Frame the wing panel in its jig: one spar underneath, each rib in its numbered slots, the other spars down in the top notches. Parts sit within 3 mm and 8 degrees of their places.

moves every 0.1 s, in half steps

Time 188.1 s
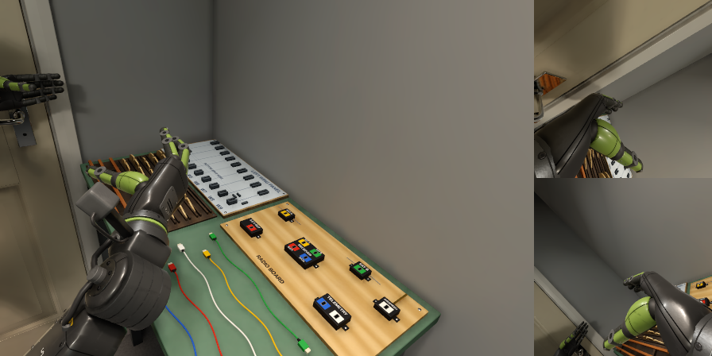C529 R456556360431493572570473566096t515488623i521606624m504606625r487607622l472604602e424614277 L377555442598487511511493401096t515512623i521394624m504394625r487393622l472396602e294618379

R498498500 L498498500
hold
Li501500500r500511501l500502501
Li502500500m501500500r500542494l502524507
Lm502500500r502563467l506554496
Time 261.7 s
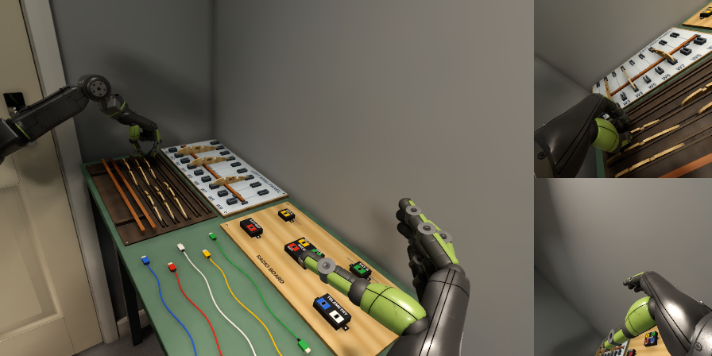C529 R529550313455493589587473542096t515488623i521606624m504606625r487607622l472604602e474607243 L424609469505600495419501442011t516466624i523440625m506440625r490460566l479461559e352587407

hold
hold
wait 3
L502498496
hold
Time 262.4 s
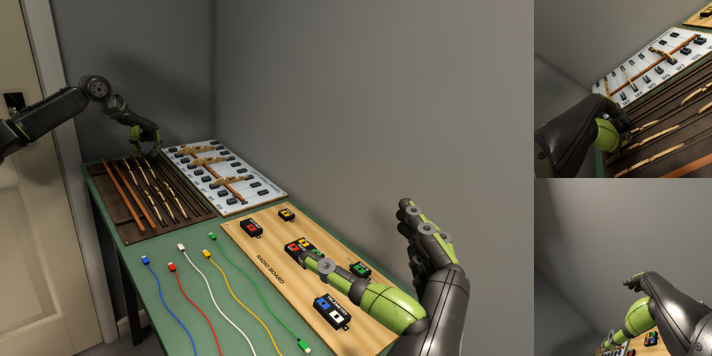C529 R529550313455493589587473542096t515488623i521606624m504606625r487607622l472604602e474607243 L424609468505600495419501442011t516466624i523440625m506440625r490460566l479461559e352587407

hold
L500496498
hold
L500498498
L498504498
L498512500500500502500
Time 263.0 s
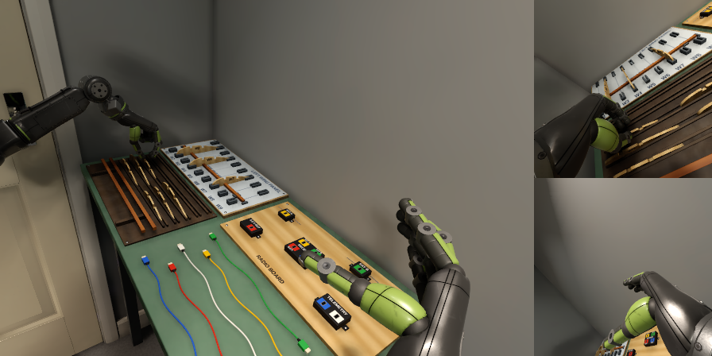C529 R529550313455493589587473542096t515488623i521606624m504606625r487607622l472604602e474607243 L424610468504600495419501442011t516466624i523440625m506440625r490460566l479461559e352587407

L498522500
L498528500
L498524498
L500516498
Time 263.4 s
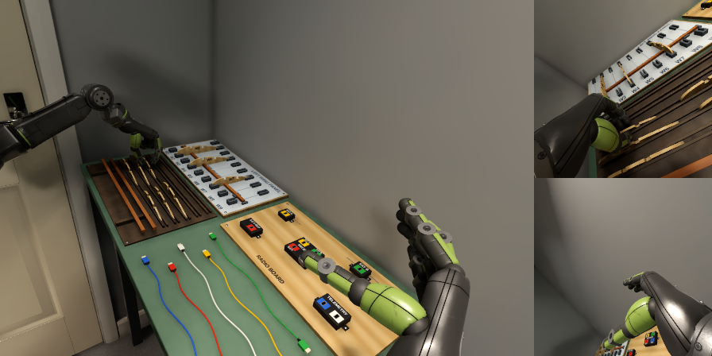C529 R529550313455493589587473542096t515488623i521606624m504606625r487607622l472604602e474607243 L424615469504600495419500442011t516466624i523440625m506440625r490460566l479461559e353589406

L500508498
L498504498
hold
hold
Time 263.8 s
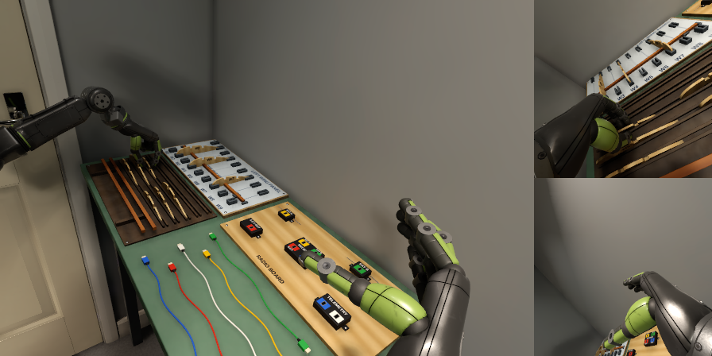C529 R529550313455493589587473542096t515488623i521606624m504606625r487607622l472604602e474607243 L424617469504600495419500442011t516466624i523440625m506440625r490460566l479461559e353589405

hold
Lt499498500i499503499m499503499
hold
Lt500497500i499503499
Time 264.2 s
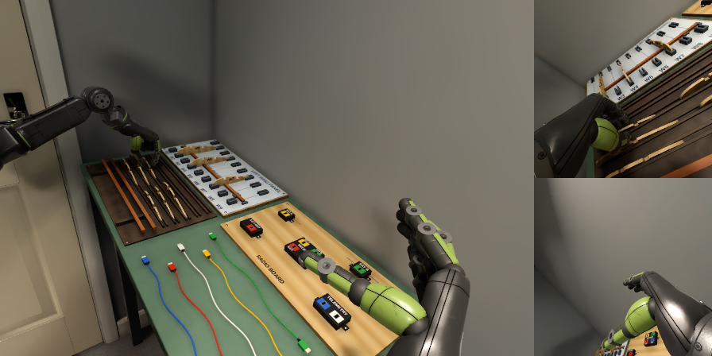C529 R529550313455493589587473542096t515488623i521606624m504606625r487607622l472604602e474607243 L424617469504600495419500442007t515465624i523442625m505442625r490460566l479461559e353589405

Lt500497500i499503499m500503499
Lt501496500
Lt501496499i499503499m500503499
Lt501495498m500503498
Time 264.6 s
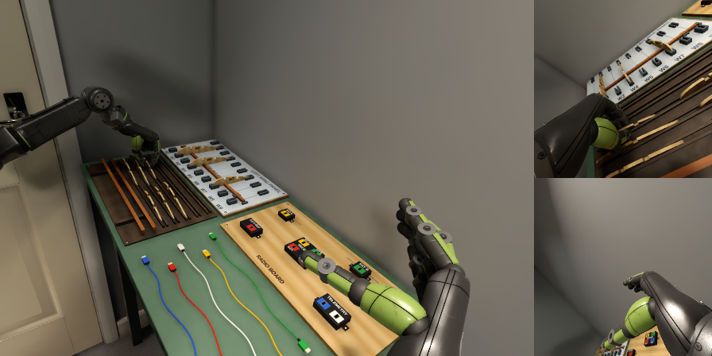C529 R529550313455493589587473542096t515488623i521606624m504606625r487607622l472604602e474607243 L424617469504600495419500442001t516462624i521445624m505445624r490460566l479461559e353589405

Lt500494498i499503499
hold
Lm500503499
Li500503499
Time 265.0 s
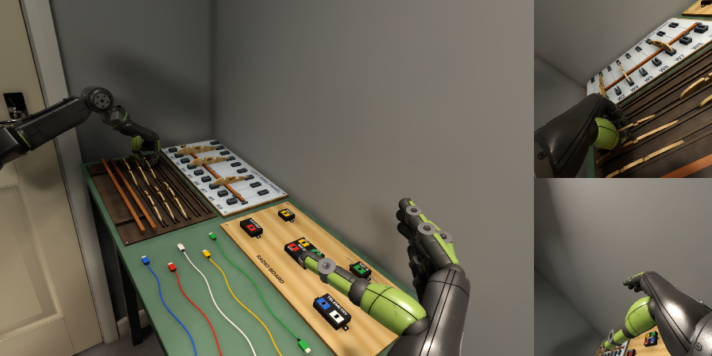C529 R529550313455493589587473542096t515488623i521606624m504606625r487607622l472604602e474607243 L424616469504600495419500442001t515461624i521445624m505445623r490460566l479461559e353589405

hold
L500496498
L500484498
L502470496500498500500
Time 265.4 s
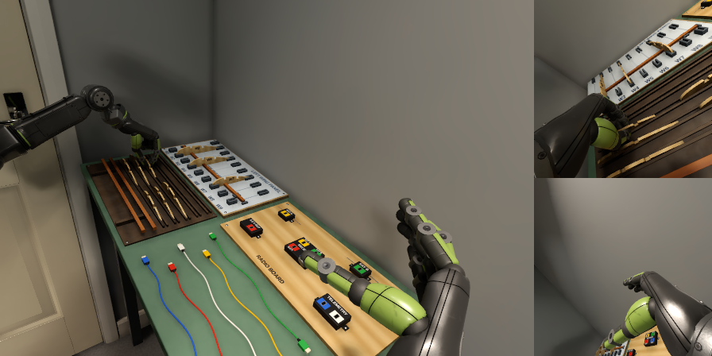C529 R529550313455493589587473542096t515488623i521606624m504606625r487607622l472604602e474607243 L424614469504600495419500441001t515461624i521445624m505446623r490460566l479461559e353589406

L508450494500494500500
L522438488500488500500
L552448476500470500500
L578468465500454500500e562520506
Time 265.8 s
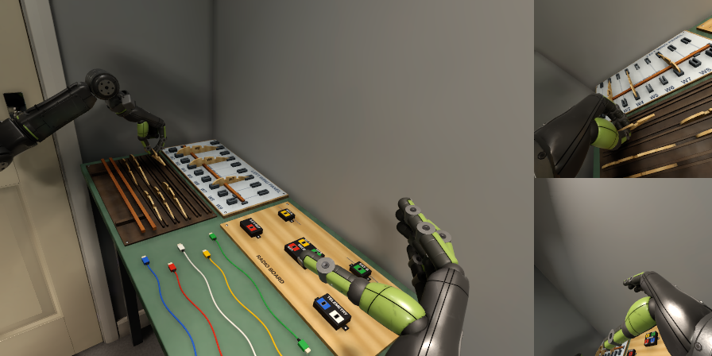C529 R529550313455493589587473542096t515488623i521606624m504606625r487607622l472604602e474607243 L432604465505600495430500428001t515461624i521445624m505446623r490460566l479461559e356587409

L592484457502448500500e584530501
L596494457502446500500
L594496459500444500500
L592496459500444500500
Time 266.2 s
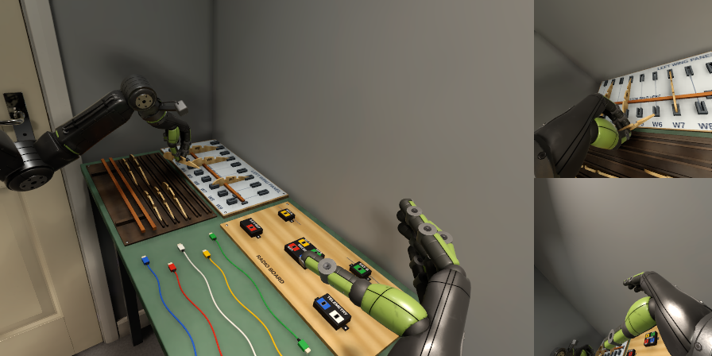C529 R530550313455493589587473542096t515488623i521606624m504606625r487607622l472604602e474607243 L453603456506600498465500406001t515461624i521445624m505446623r490460566l479461559e377593409

L594498459502446500500
L594498457502446500500
L592498459502444500500
L592496459502444500500
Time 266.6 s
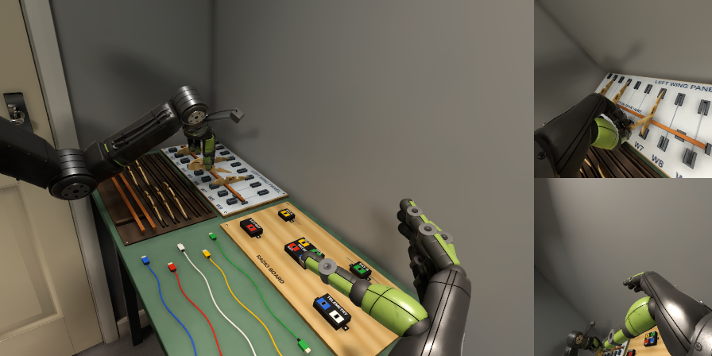C529 R530550312455493589587473542096t515488623i521606624m504606625r487607622l472604602e474607243 L475603447506600501507501400001t515461624i521445624m505446623r490460566l479461559e405593403

L592496459502446500500
L592498461502448500500
L584506463502450500500
L574518467502456500500e590432463
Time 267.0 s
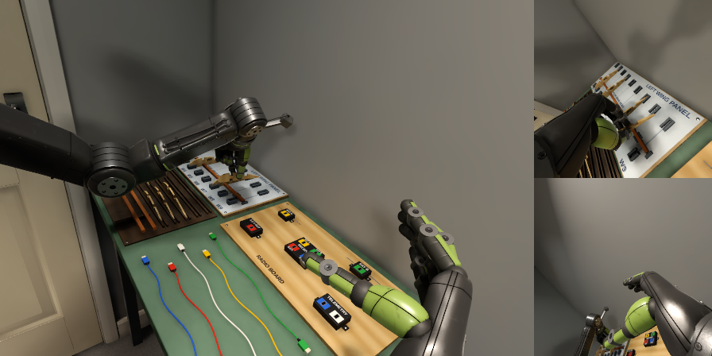C529 R530550312455493589587473542096t515488623i521606624m504606625r487607622l472604602e473607243 L495604438505600505545502411001t515461624i521445624m505446623r490460566l479461559e431582393

L548530476502470500500e554448480
L522536490500482498500e524472492
L504528498e508488500
L498512502e500494506
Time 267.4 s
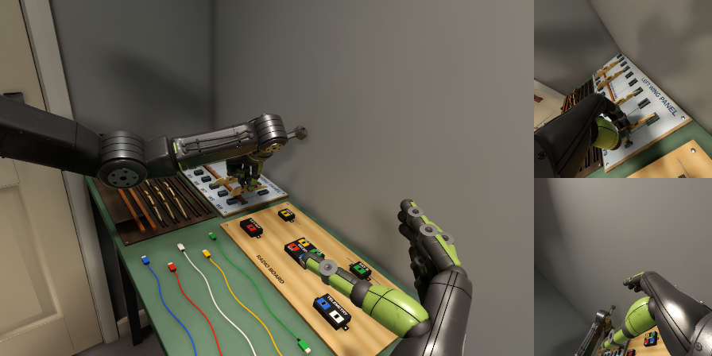C529 R530550312455493589587473542096t515488623i521606624m504606625r487607622l472604602e473607243 L500610436505600506555502417001t515461624i521445624m505446623r490460566l479461559e439575390

L496504502500500500500e498496506
Le500496506
hold
hold
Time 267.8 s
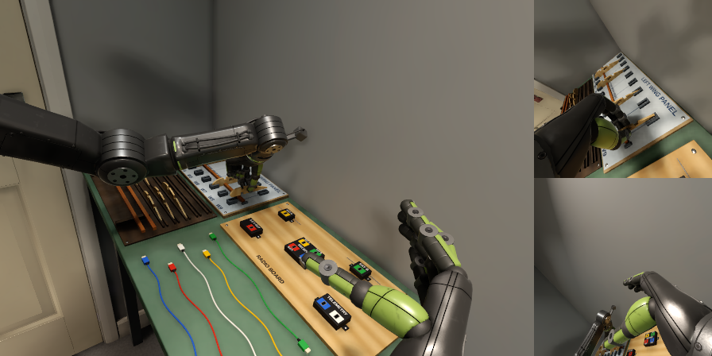C529 R530550312455493589587473542096t515488623i521606624m504606625r487607622l472604602e473607243 L500610436504600506555502417001t515461624i521445624m505446623r490460566l479461559e439574392

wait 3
L496498500
L494500502
hold
hold
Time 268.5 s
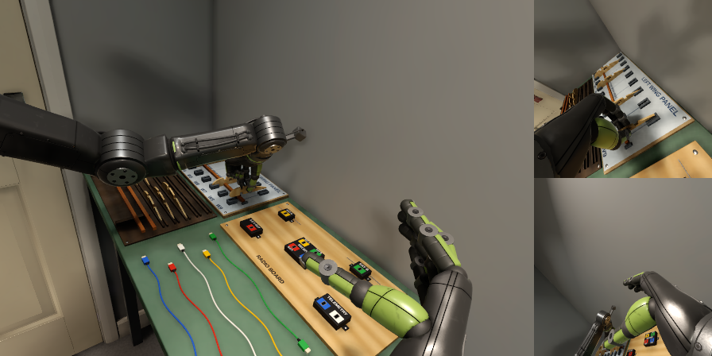C529 R530550312455493589587473542096t515488623i521606624m504606625r487607622l472604602e473607243 L500611437504600506555502417001t515461624i521445624m505446623r490460566l479461559e438574392

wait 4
L498498498498498500500
L500500496494494502500
Le510478504
L498500500498498500500
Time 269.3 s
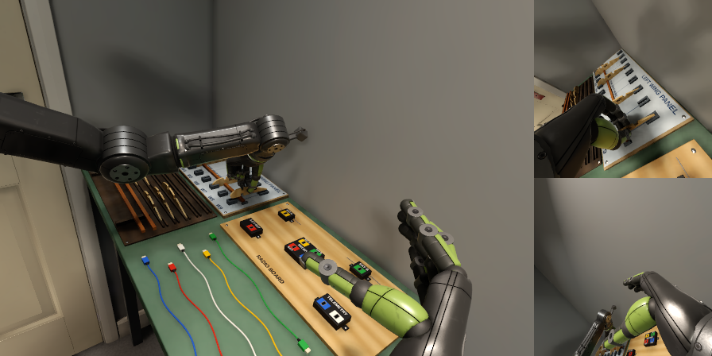C529 R530550312455493589587473542096t515488623i521606624m504606625r487607622l472604602e473607243 L501611436503600503557501418001t515461624i521445624m505446623r490460566l479461559e440572392

L496500502496498502500
L498500500496498504500e512480502
L498500502496500506500e510476504
L496502504e508482502
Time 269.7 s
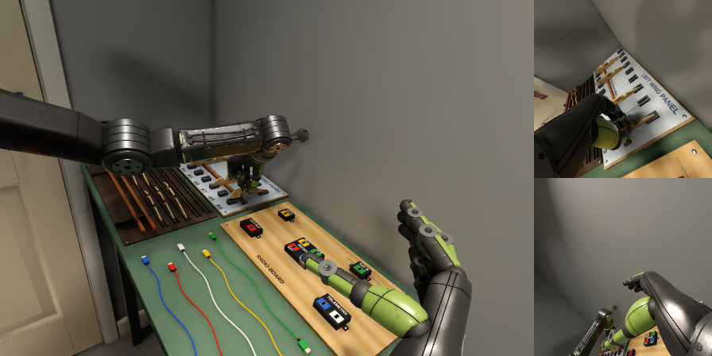C529 R530550312455493589587473542096t515488623i521606624m504606625r487607622l472604602e473607243 L500612436500600500558500419001t515461624i521445624m505446623r490460566l479461559e441568393

L498502502e502490502
L498504502500502498500e498502500
L496502502502504496500e492514504
L494502500502506496500
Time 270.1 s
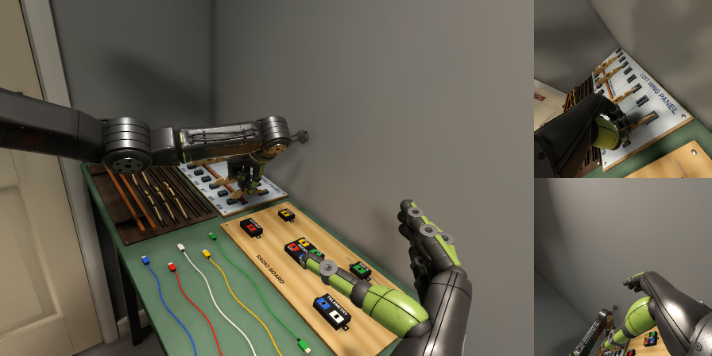C529 R530550312455493589587473542096t515488623i521606624m504606625r487607622l472604602e473607243 L501613437501600501557500418001t515461624i521445624m505446623r490460566l479461559e440569393

L492502500502504496500
L494502500504502496500
L496504498504498496500
L498504498504496494500
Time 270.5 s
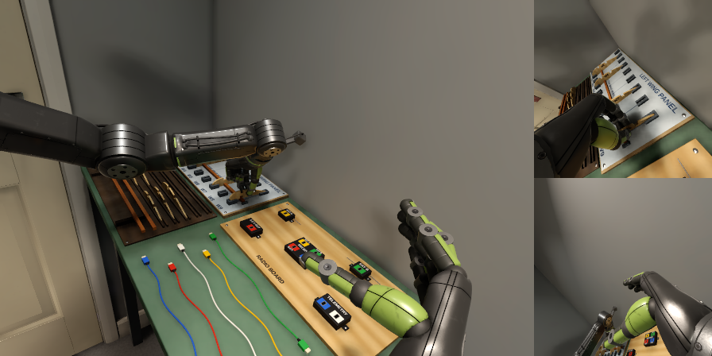C529 R530550312455493589587473542096t515488623i521606624m504606625r487607622l472604602e474607243 L500614437504600503556501417001t515461624i521445624m505446623r490460566l479461559e438572394

L498504498
L496504500502498496500
hold
L498500500
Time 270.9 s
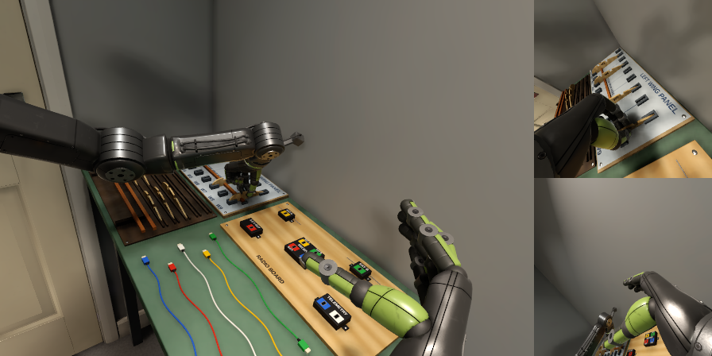C529 R530550312455493589587473542096t515488623i521606624m504606625r487607622l472604602e474607243 L500615436507600505557500418001t515461624i521445624m505446623r490460566l479461559e437574394

hold
hold
Lt500496499i500502499m500502499
Lt500499500i500501500m500501500
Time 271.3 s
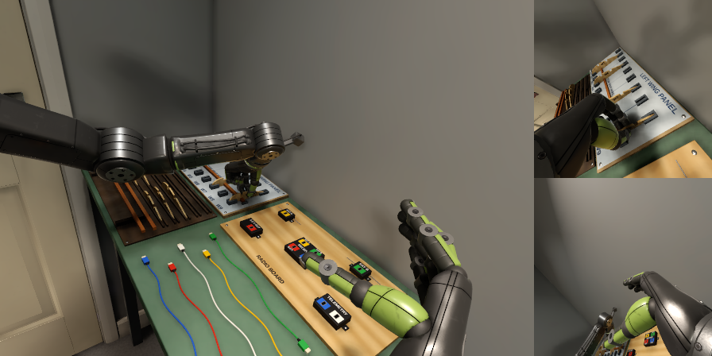C529 R530550312455493589587473542096t515488623i521606624m504606625r487607622l472604602e474607243 L500615436507600505557500418001t515461624i521446624m505446623r490460566l479461559e437574394

L496496500t500501500i500499500m500499500
L496494500t500502500i500497500m500497500
L496486500
L496472500500502500500
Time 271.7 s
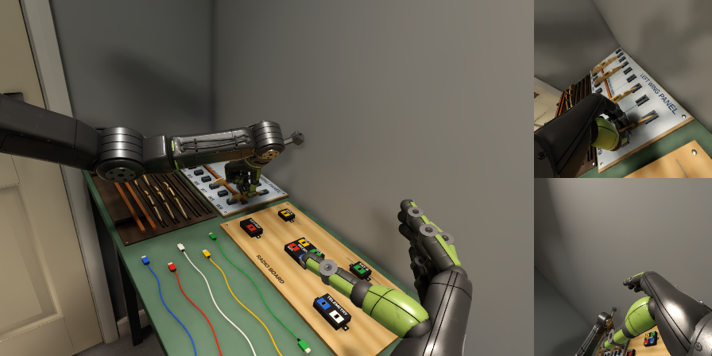C529 R530550312455493589587473542096t515488623i521606624m504606625r487607622l472604602e474607243 L500614436507600505557500418005t515463624i521443624m505443623r490460566l479461559e437574394

L486456500500510498500t500503500i501499501m500499501
L472450498500520494500t500503500i502498501m501498501
L456462498498534492500i502498501m501498501
L444480498496546490500m501498501
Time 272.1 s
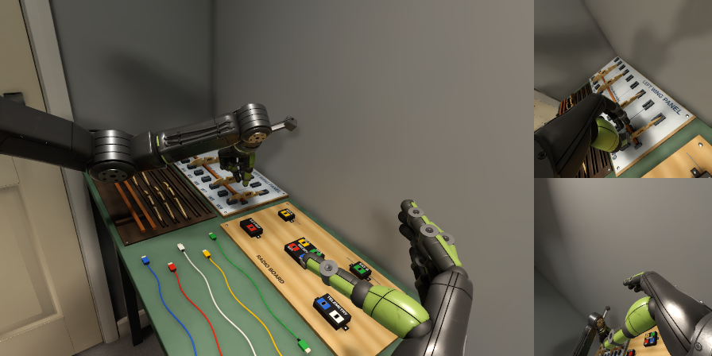C529 R530550312455493589587473542096t515488623i521606624m504606625r487607622l472604602e473607243 L495605436511599503543498410010t515466624i523441625m506441624r490460566l479461559e428579400

L438492496496550488500t500501500
L438498496498552488500i500499500e390538537
L438500496498552488500m500499500
L438500494496552488500
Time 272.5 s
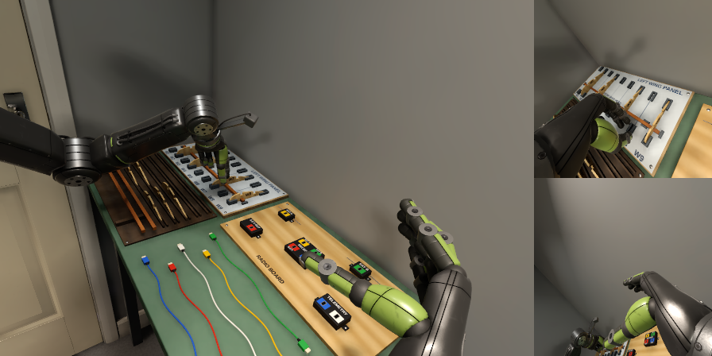C529 R530550312455493589587473542096t515488623i521606624m504606625r487607622l472604602e473607243 L482604435519598496505495400012t515467624i523440625m506440625r490460566l479461559e404588408

L438498494496552486500
L440498496496552486500
L440500496496552488500
L440500496498552488500
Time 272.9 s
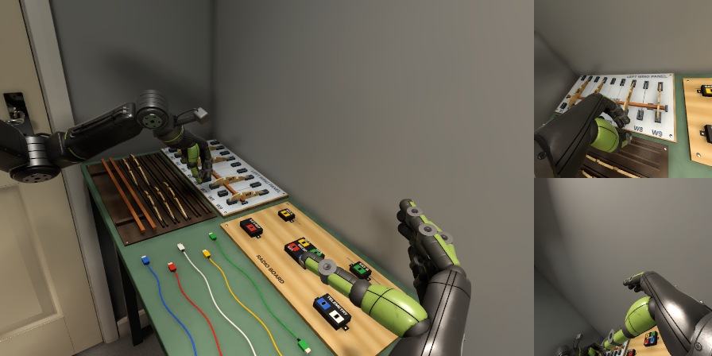C529 R530550312455493589587473542096t515488623i521606624m504606625r487607622l472604602e473607243 L469605433524596485465494407012t515467624i523440625m506439625r490460566l479461559e378590412

L440498498498552486500
L442498496496552488500
L446502496496548488500
L452506496496542488500
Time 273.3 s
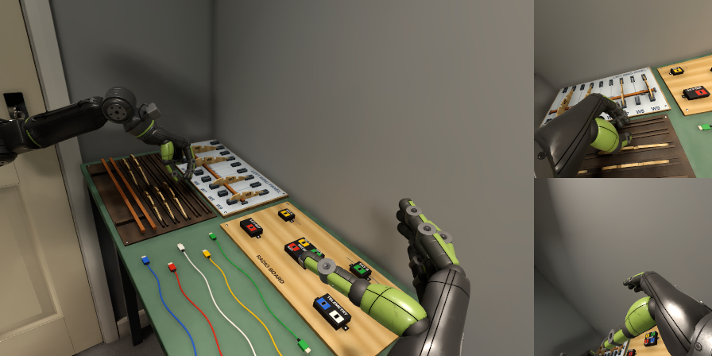C529 R529550312455493589587473542096t515488623i521606624m504606625r487607622l472604602e474607243 L456605432525593473431498427012t515467624i523440625m506439625r490460566l479461559e356583412

L462512498498532492500
L474516498500522494500
L486514498500512496500
L496510498
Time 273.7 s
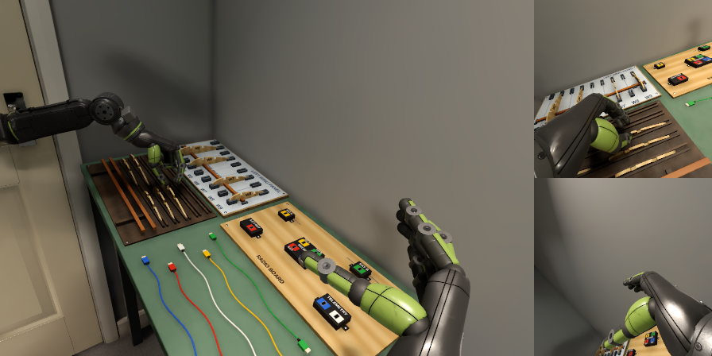C529 R529550313455493589587473542096t515488623i521606624m504606625r487607622l472604602e474607243 L450608431524592468419501441012t515467624i523440625m506439625r490460566l479461559e347579411

L500504498500502500500
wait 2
L498498498
hold
L500502498
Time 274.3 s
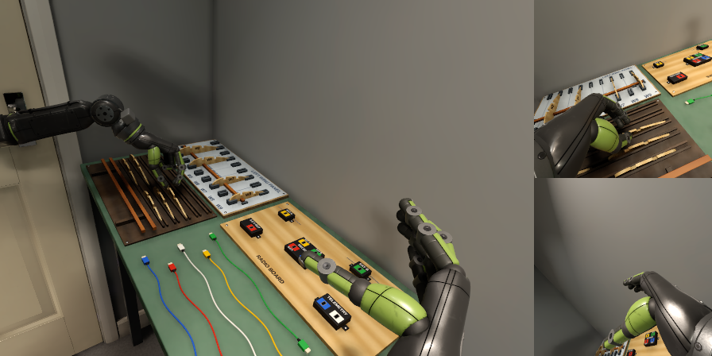C529 R529550312455493589587473542096t515488623i521606624m504606625r487607622l472604602e474607243 L450609431524592468419501442012t515467624i523440625m506439625r490460566l479461559e347580410

L502508496498500502500
L502514496
L500520496
L498522498
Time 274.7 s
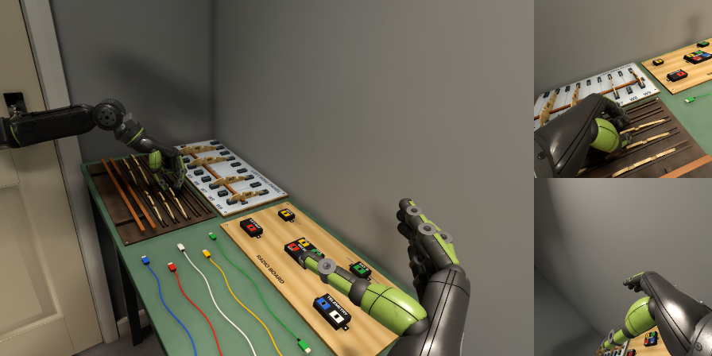C529 R530550313455493589587473542096t515488623i521606624m504606625r487607622l472604602e474607243 L451612431523592467419499442012t515467624i523440625m506439625r490460566l479461559e348581410

L498516500
L498510498
L498506498
hold
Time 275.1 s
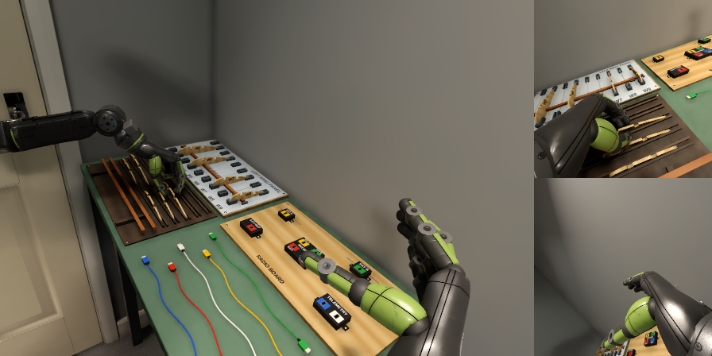C529 R529550312455493589587473542096t515488623i521606624m504606625r487607622l472604602e474607243 L450615431523592467419500442012t515467624i523440625m506439625r490460566l479461559e348582409

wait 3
L500498498
L502498498
hold
hold
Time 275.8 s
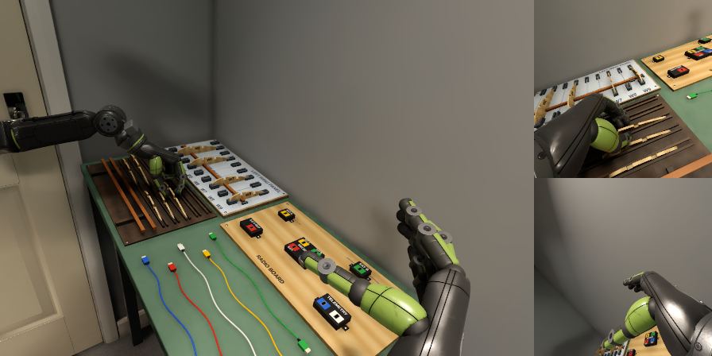C529 R529550312455493589587473542096t515488623i521606624m504606625r487607622l472604602e474607243 L451615431523592467419500442012t515467624i523440625m506439625r490460566l479461559e348582409

hold
Lt500498501i499502500m499503499
Lt500498501
Lt500497500
Lt501495499i499503499m499503499
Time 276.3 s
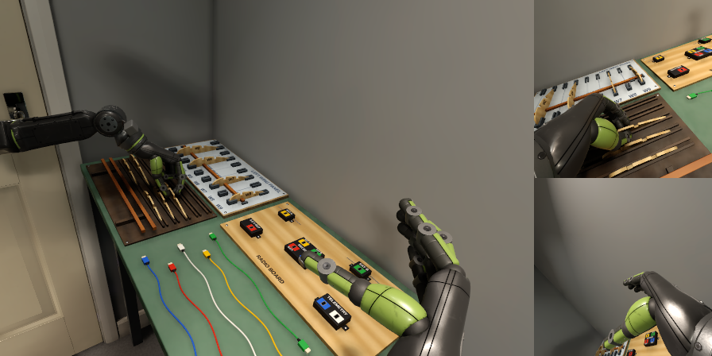C529 R529550312455493589587473542096t515488623i521606624m504606625r487607622l472604602e474607243 L451615431523592467419500442007t515464625i522441625m505442624r490460566l479461559e348582409

Lt501494499
Lt501495499i499503499m500503499
Lt501494498i499502499m500503498
Li499503499
